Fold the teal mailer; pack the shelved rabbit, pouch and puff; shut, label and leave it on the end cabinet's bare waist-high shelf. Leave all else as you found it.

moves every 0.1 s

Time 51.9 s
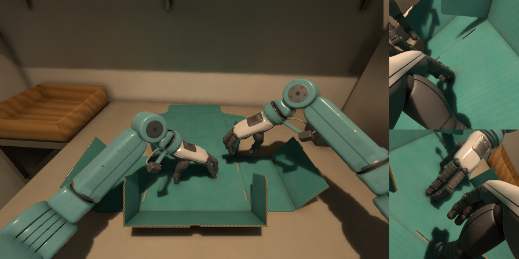C536 R538594354500598518400499504042t515518625i521575626m504575625e593571290 L502610341502600502402503478096t515510623i521395624m504391625e433586289 E500536

R501503539511500500500
R501504539511500500500 Lm500497500
R501504539511500500500 Lm500499500
R501504538510500500500 Lm500502500
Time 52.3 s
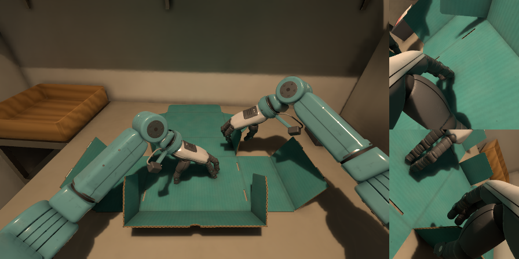C536 R538595373500594535400499503042t515518625i521575626m504575625e586568294 L503610341501600502402502478096t515511622i521395624m504386624e433586289 E500536

R501504537510500500500 Lm500504501
R501505533509500500500 Lm500505501
R500504526508500500500 Lm500507502
R500503518 Lm500508502
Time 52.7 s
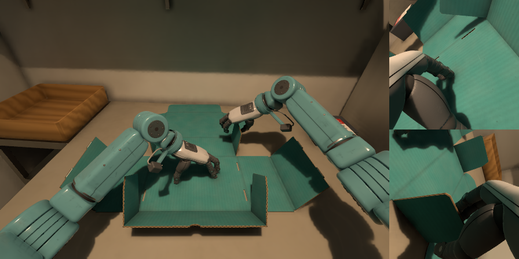C536 R538596385500589546400498503042t515518625i521575626m504575625e578563298 L503610341501600501402501478096t515511622i521395624m504387623e433586289 E500536

R500502509502501500500 Li500499500m500509503
Lm500511503
Lm500512503
Lm500513503
Lm500514503
Li500498499m500515503
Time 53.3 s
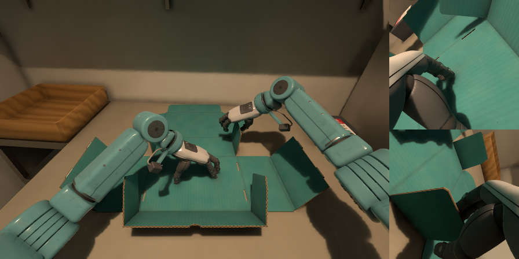C536 R538596386500588547400498503042t515518625i521575626m504575625e577563298 L503610341501600501402502478096t515512622i521395625m504388624e433586289 E500536

R500503502 Lm500516503
Li500497499m500517504
Lm501518504
Lt501494502i501496499m501519504
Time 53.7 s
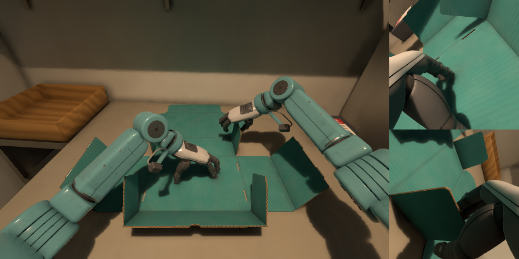C536 R538596386500588547400498503042t515518625i521575626m504575625e577563298 L503610341502600502402502479096t515513622i521394624m504388624e433586289 E500536

Lm501520503
Li501500500m501521503
Lt501493501i500501500m501521503
Lt501493501m501521503
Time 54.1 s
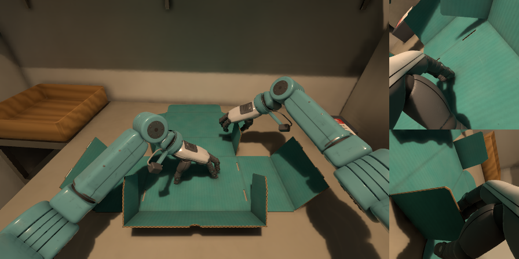C536 R538596386500588547400498503042t515518625i521575626m504575625e577563298 L503610341503600502402503479096t515514622i522395625m504390625e433586289 E500536

Rt500506500i500495500m500497500 Lm501522503
Rt500507500i500494500m500495500 Li500497499
Ri500494500 Li500495498
Rt500505500i500494500m500495500 Li500496499m500519502
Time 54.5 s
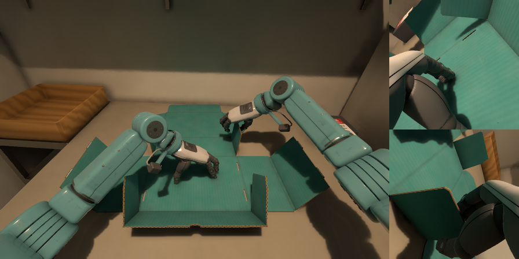C536 R538596386500588547400498503030t515524625i521569626m504570625e577563298 L503610341503600502402503479096t515513622i521397625m504395625e433586289 E500536

Rt500505500i500494500m500495500
Rt500505500i500494500
Rt500505500i500493500m500495500
Rt500505500i500493500m500495500 Lm500515503
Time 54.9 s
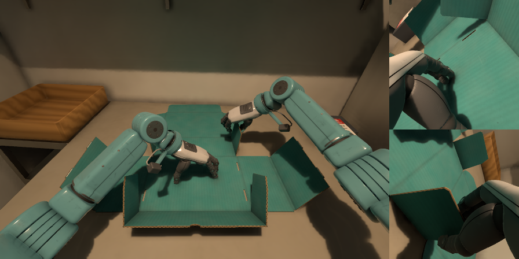C536 R538596386500588547400498503019t515529625i521562626m504565625e577563298 L503610341503600502402504479096t515513622i521394624m504398625e433586289 E500536

Rt500505500i500493500m500495500 Lm500513503
Rt500505500i500493499m500495500
Rt500505500i500493499m500495500 Lm500511502
Rt500505500m500495500 Lm500510502
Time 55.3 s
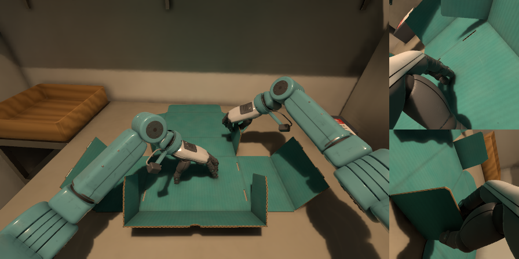C536 R538596386500588547400498503005t516536625i521552625m504558625e577563298 L503610341504600502402504479096t515512622i521394624m505398626e433586289 E500536

Rt499505500m500495500 Lm500509502
Rt499500500i499500500m500495500 Lm499508502
Rm500495500 Lm499507502
Rt500506498i500497499m500500499
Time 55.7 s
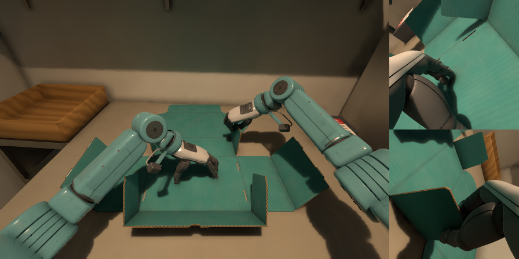C536 R538596386500588547400498503002t515536625i521553626m504553625e577563298 L503610341503600502402504479096t515512622i521394624m504398626e433586289 E500536

Rt501512497i500494498m500500499 Lm499506502
Rt501516495i500491497m500499498 Lm499505502
Rt501515495i499490496m500496498 Lm499504502
hold
R500500500 Lm499503502
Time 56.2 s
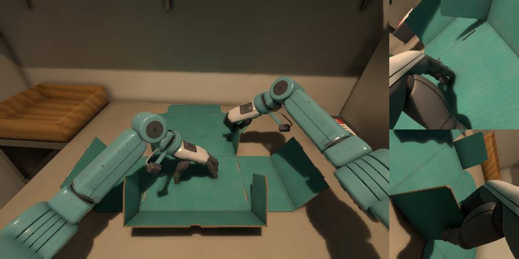C536 R538596386500588547400498503000t515539625i522552626m504554625e577563298 L503610341503600502402504479096t515511622i521394624m504397626e433586289 E500536

R499496497499500500500 Lm499502501
R499492492498499500500
R498488485496499500500 Lm499501501
R498486479495500500500
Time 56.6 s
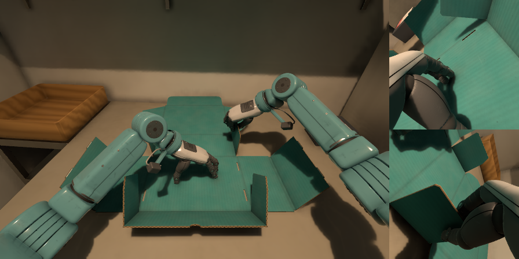C536 R538593382500589545400498503000t514539625i521552626m504553624e580564297 L503610341503600502402503479096t515511622i521394624m504397625e433586289 E500536

R499487475495500500500 Lm499500502
R500489473495500500500t504514495m500497499e521504492
R500493471494500500500 Lt501496501m499499501
R500497471494499500500 Lm498499501
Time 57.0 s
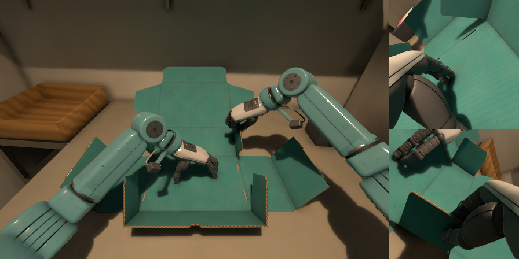C536 R538588371501592539400499504000t513539624i521552626m504553624e588566294 L503610341503600502402503479096t515511622i521394624m505396626e433586289 E500536

R499501471494499500500 Lm498498501
R499504471494500500500t506514496i499489496
R500508471494500500500 Lm498497501
R500512472494499501500
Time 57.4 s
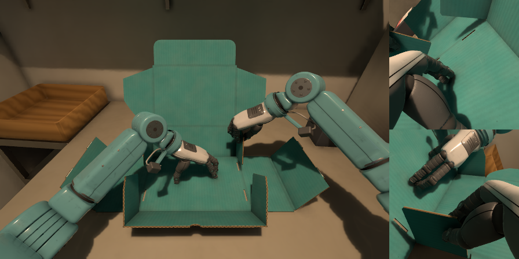C536 R538588359501594534400499504000t513539625i522552626m504553624e595570290 L503610341503600502402503479096t515510622i521394624m504396625e433586289 E500536

R500516474494499501500 Lm498496501
R500517477494500500500
R500516483495500500500 Lm498495501
R500512488
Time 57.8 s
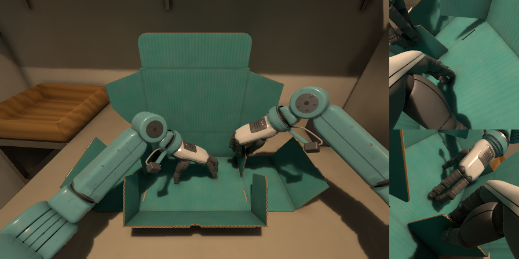C536 R538594350500596528400499504000t513539625i522552626m504553624e599574285 L503610341503600502402503479096t515510622i521394624m504396625e433586289 E500536

R500509493497499500500t507514495i498489495m500498499 Lm498494501
R500507496
hold
Lm498493500
Rt509515495 Lt502497501
hold
Lm497492500
L498514500
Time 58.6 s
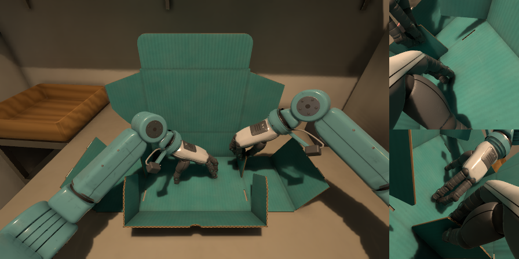C536 R538594348500596527400499504000t513539625i521552625m504553624e600575285 L503610341503600502402503479096t515510623i521394624m504395626e433586289 E500536

L498507500m497492499
L498496497
L499482493498500502500
L499471482498500501500t500501500m501502500
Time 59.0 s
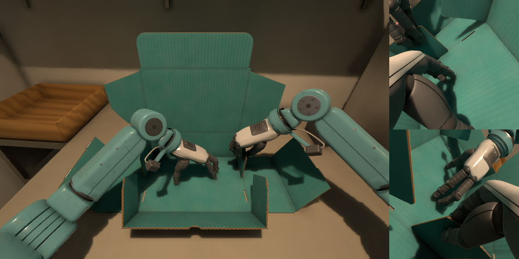C536 R537594347500596526400499503000t514539625i521552625m504553624e600575284 L502606339501600500402501479096t517507623i521394624m502388625e432585289 E500536

L498471468497501501500t499504500m502505500e485492503
L497474459495501501500m502505500e481493501
L497475455495501500500t499503500
L498475453495502500500m501502500
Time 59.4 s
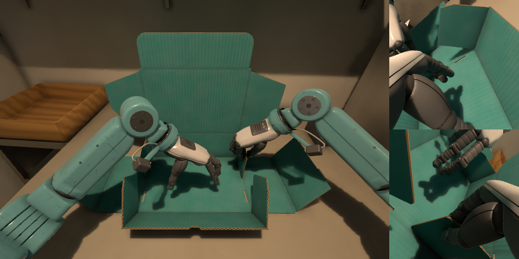C536 R537594347500596526400499503000t514539625i521552625m504553624e600575284 L501594323500600495402499480096t516512623i521394624m504393625e427583289 E500536

L498476453495502500500
Rt508515494i499489495m500499500 L498481452496501500500
L499487450497501500500
L500495449
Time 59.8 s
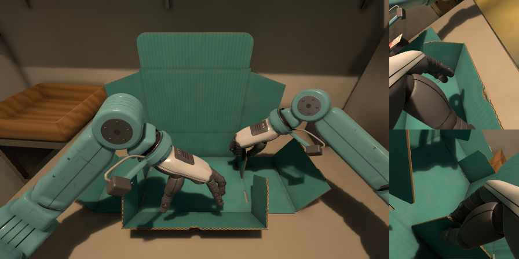C536 R537594347500596526400499503000t515539625i520552625m504553624e600575284 L501587305500600491402499482096t516512623i521394624m504394625e424584288 E500536

L500502451e492504495
L500513461e487505493
L500524474e488511488
L500526487
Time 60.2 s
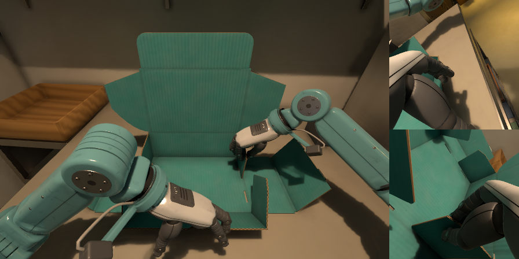C536 R537594347500596526400499503000t515539624i520552625m504553625e600575284 L501591286500600490402498482096t516512623i521394624m504394625e420587285 E500536

L500521497
L500512504
L500504508
L500497513
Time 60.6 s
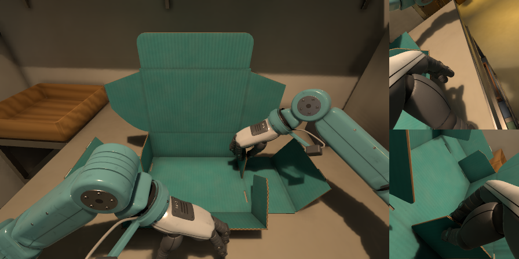C536 R537594347500596526400499503000t515539624i520552625m504553625e600575284 L500596286500599490402498482096t516512623i521394624m504394625e419590282 E500536

L500492518
L500489521
L500489522
L500491522m498499501
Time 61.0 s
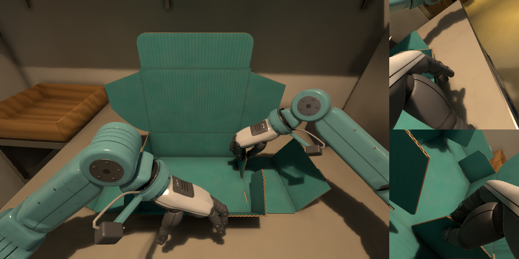C536 R538594347500596526400499503000t515539624i520552625m504553625e600575284 L501592294500599490401499483096t516512623i521394624m506394625e420586285 E500536

L500492523
L500495525m497500501
L500497524
L500498520m497501500
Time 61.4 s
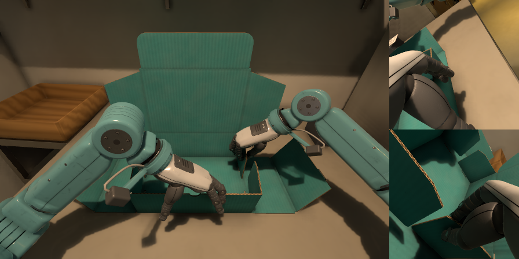C536 R537594347500596526400499503000t515539624i520552625m504553625e600575284 L501589303500599490401499483096t516512623i521394624m505393626e421582288 E500536

L500499515
L499500510
hold
Lm498501499
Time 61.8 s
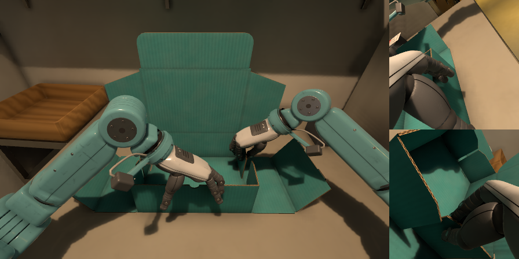C536 R537594347500596526400499503000t515539624i520552625m504553625e600575284 L500589308500599490401498483096t516512623i521394624m504394625e422581289 E500536

hold
hold
R500505499502500499500
R500505499505500499500
R500506498510500500500 Lm498499500
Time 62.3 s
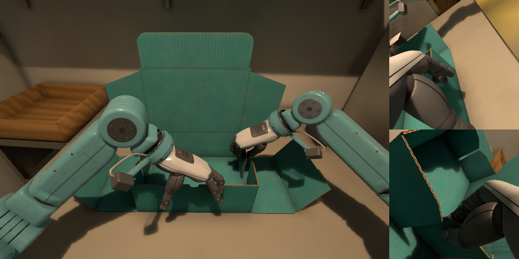C536 R537594347500595530400499504000t515539624i520552625m504554625e601575283 L500589308500599490401498483096t516512623i521394624m504394625e422581289 E500536

R500506498515500500500
R500506497517500500500
R500506497518500500500 Lm499499501
R500507498518499500500
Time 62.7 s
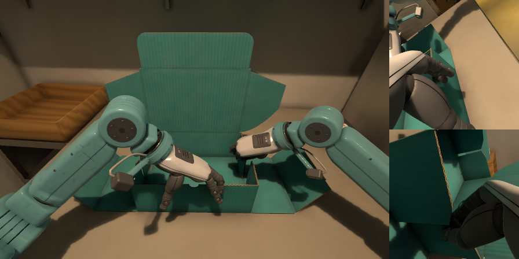C536 R537594347500584555400498503000t516539624i520552625m504554625e606580276 L500589308500599490401498483096t516512623i521394624m504394625e422581289 E500536

R501507498518499500500
R501507498518500500500t506514495
R500507499519500500500
R500506499519500499500 Lm499500499
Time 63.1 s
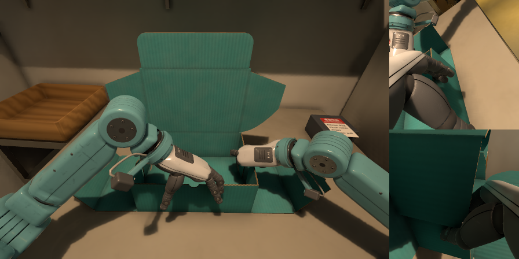C536 R537595347500568573400497502000t517539624i520552625m504554625e610585268 L500589308500599490402498483096t516512623i521394624m504393626e422581289 E500536

R500506499518500499500
R500506499518500500500
R500506499518500500500
R500506499516500500500t503514495
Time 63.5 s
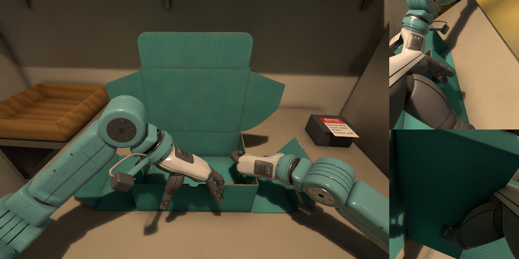C536 R537594347500545590400496502000t518539625i520552625m504554625e612590259 L500589308500599490402498482096t516512623i521394624m504394625e422581289 E500536

R500507499512500500500
R501509498508500499500t498515495i500491497m501497498
hold
R500511498 Lm500499500
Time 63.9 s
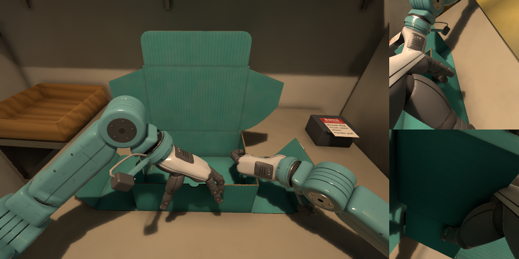C536 R537593347501541591400497502000t517539625i521552626m505553625e612591258 L500589308500599490402498482096t516512623i521394624m504394625e422581289 E500536

R500511498506499500500
hold
hold
L499489498500501500500t500499500i500504501m500501500
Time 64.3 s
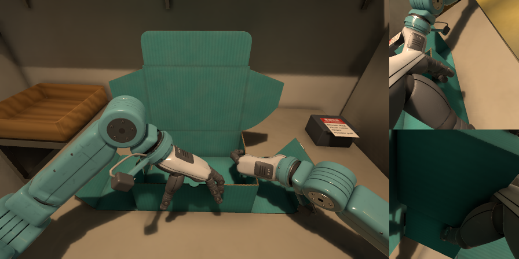C536 R537594347500542591400496502000t517539625i521552626m505553624e612591258 L500589308500599490402498482096t516512623i521394624m504393625e422581289 E500536

L497477497500502500500t500494501i500510501m500507500
L492467500500502500500t499489501i500514501m500513500
L485465505500502499500t499485501i500512500m500513500
L472474512502502497500t500487500i500511500m500513500
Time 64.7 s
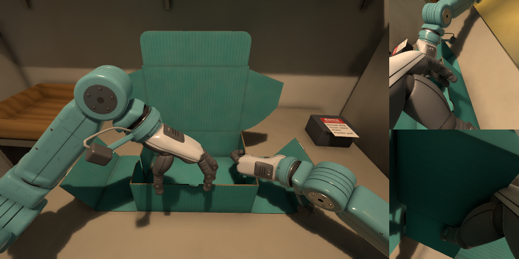C536 R537594347500542591400496502000t517539625i521552626m505553624e612591258 L495575309501600491401500485076t515499625i521410625m504406625e421574292 E500536

L459487518503502496500t500488500i500512500m500512500
L451495521504501495500t500488500i500511500m500512500
L449497522504501495500t500494500i500505500m500510500
L449497522504502495500t500496500i500503500m500505500
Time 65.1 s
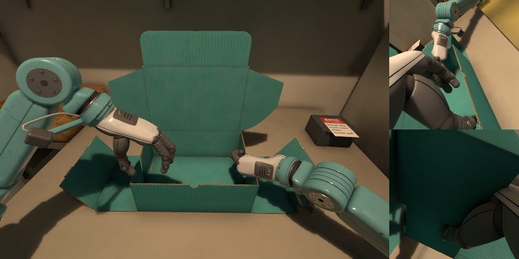C536 R537594347500542591400496502000t517539625i521552626m505553624e612591258 L475573317509600496401508488052t515487624i521421625m504420625e408574286 E500536

L449498522504502495500t500497500m500503500
L449501522504501494500t500498500i500503500m500501500
L448503523503501492500t500491499i500507499m500503499
L448506523502501490500t500499500i500501500m500501500
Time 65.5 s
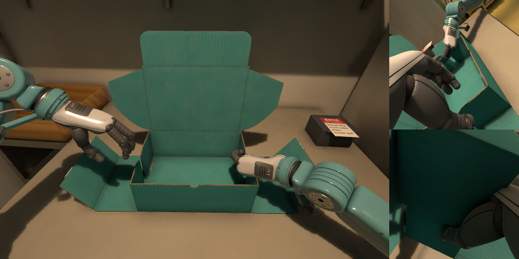C536 R537594347500542591400496502000t517539625i521552626m505553624e612591258 L453573327520598501403520491043t515482624i521426625m504423625e397574279 E500536

L449510522502501488500i500498500
L449512522502501487500
L449512522501501487500
L449512523501502487500
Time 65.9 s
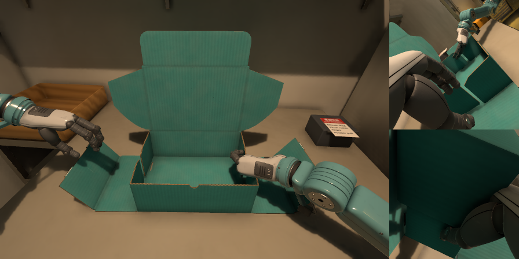C536 R537594347500542591400496502000t517539625i521552626m505553624e612591258 L431577336540592502409540492046t515484624i521423625m504422625e393575274 E500536

L451511522501502488500
L460509518501501490500e502478513
L473509513501500493500e502479512
L493516507e503495505
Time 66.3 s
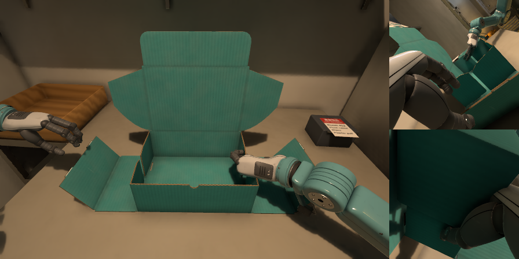C536 R537594347500541591400496502000t517539625i521552626m505553624e612591258 L417582343553585503415553494047t515484624i521423625m504422625e394568279 E500536

L511525503e504513498
L518529501500500501500e504520494
L517526500
L515522500
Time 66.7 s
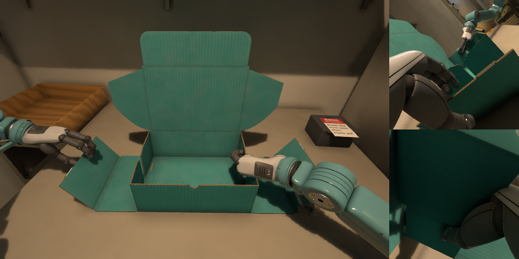C536 R537594347500541591400496502000t517539625i521552626m505553624e612591258 L423593343552585503415552494047t515484624i521423625m504422625e395574278 E500536

L512519500
L507511500
hold
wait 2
Lt500495500i500505500m500505500
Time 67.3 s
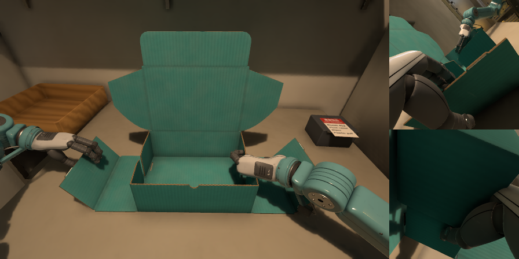C536 R537594347500541591400496502000t517539625i521552626m505553624e612591258 L426597343552585503415552494047t515484624i521423625m504422625e396577277 E500536

hold
Lt500495500i500505500m500505500
Lt500496500i500505500m500505500
Lt500496500i500505500m500505500
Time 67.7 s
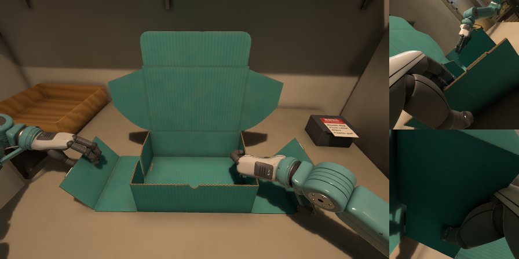C536 R537594347500541591400496502000t517539625i521552626m505553624e612591258 L426597343552585503415552494035t515479624i521429625m504428625e396577277 E500536

Lt500496500i500505500m500505500
Lt500496500i500505500m500505500
Lt500495500i500505500m500505500
Lt500495500i500505500m500505500
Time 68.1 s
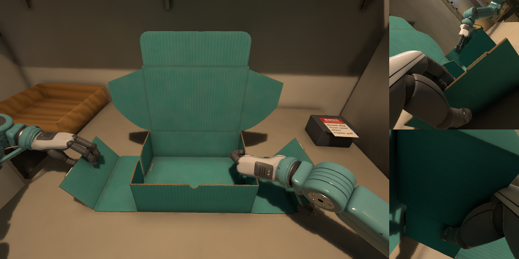C536 R537594347500541591400496502000t517539625i521552626m505553624e612591258 L426597343552585503415552494024t515474625i521435625m504435625e396577277 E500536

Lt500495500i500505500m500505500
Lt500495500i500505500m500505500
Lt500495500i500505500m500505500
Lt500495500i500505500m500505500
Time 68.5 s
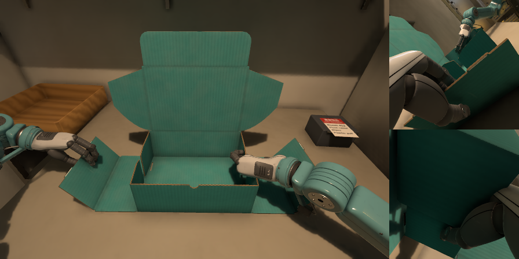C536 R537594347500541591400496502000t517539625i521552626m505553624e612591258 L426597343552585503415552494012t515468625i521441626m504441625e396577277 E500536

Lt500495500i500505500m500505500
Lt500495500i500506500m500505500
Lt500495500i500506500m500505500
Lt500495500m500504500
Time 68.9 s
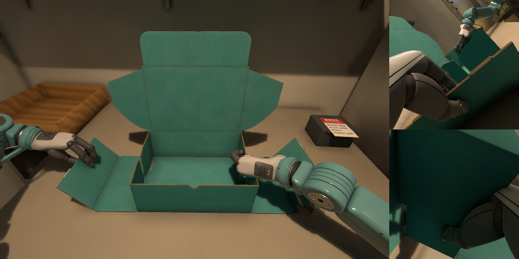C536 R537594347500541591400496502000t517539625i521552626m505553624e612591258 L426597343552585503415552494001t516463625i521447626m504446626e396577277 E500536

Lt500497499i500503499m500501499
Lt500492496i499505497m500502498
Lt501487494i499507496m500504497
Lt501486495i499508497
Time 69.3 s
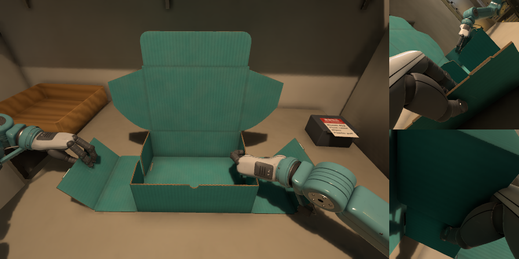C536 R537594347500541591400496502000t517539625i521552626m505553624e612591258 L426597343552585503415552494000t515462624i521448625m504447625e396577277 E500536

Lt501487496
L502499500500500502500i499508497
L504495500500500506500
L508491501499500511500
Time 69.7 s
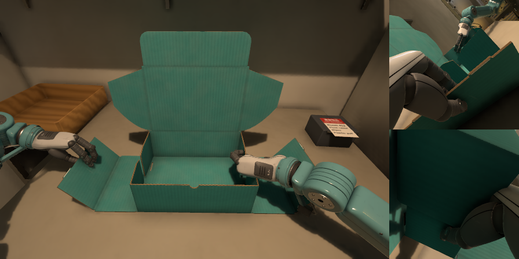C536 R537594347500541591400496502000t517539625i521552626m505553624e612591258 L426596343549587503413549494000t515462624i520449625m504447625e396577276 E500536

L511486501499500516500
L514484501499500518500
L516481500499500519500
L520480500498500519500
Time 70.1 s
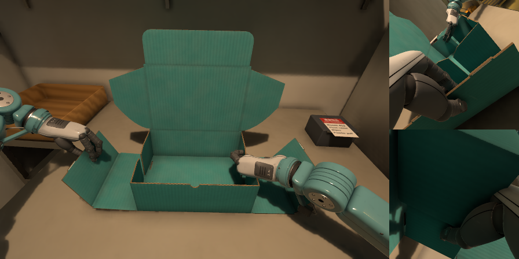C536 R537594347500541591400496502000t517539625i521552626m505553624e612591258 L431590343525597502403525494000t515462624i520449625m504447625e395573278 E500536

L524478500498500519500
L527479500499500519500
L529480500499500519500e511476518
L532482500499500519500e514473519
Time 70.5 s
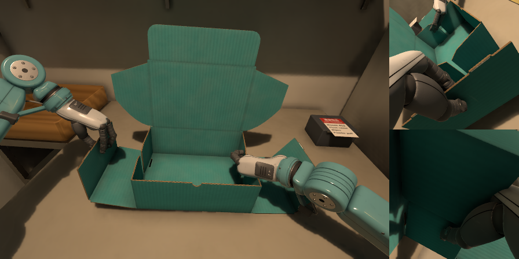C536 R537594347499541591400496501000t517539625i521552626m505553624e613590258 L441581343497600500400497494000t515461624i520449625m504447625e400565285 E500536

L534483500499500518500e518471520
L537485500499500517500e522469520
L538488500499500517500e525467519
L540491500499500515500e529469517
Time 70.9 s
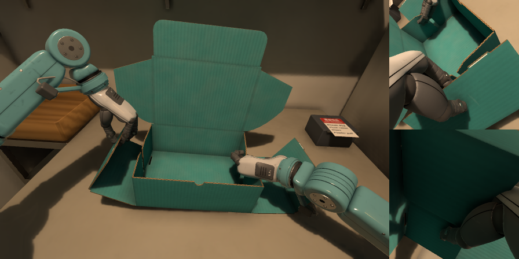C536 R537594347499541591400496501000t517539625i521553626m505552624e613590257 L452575342473596498404473494000t515462624i520448625m504447625e409551294 E500536

R500510501 L542495500499500513500e535476516
L539498500499500510500e534482513
L531500500499500507500e526485508
L520501500500500504500e515489504
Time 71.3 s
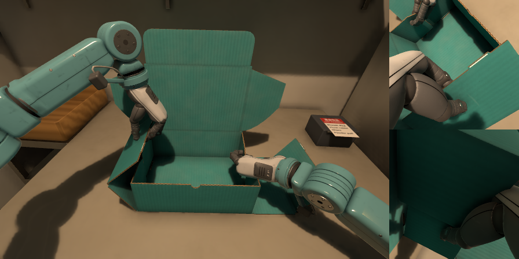C536 R537593347501541591400497502000t517539625i521552626m505553624e612592257 L468573342455589497411455494000t515462624i520448625m504447625e422542299 E500536

hold
L503501501
hold
hold
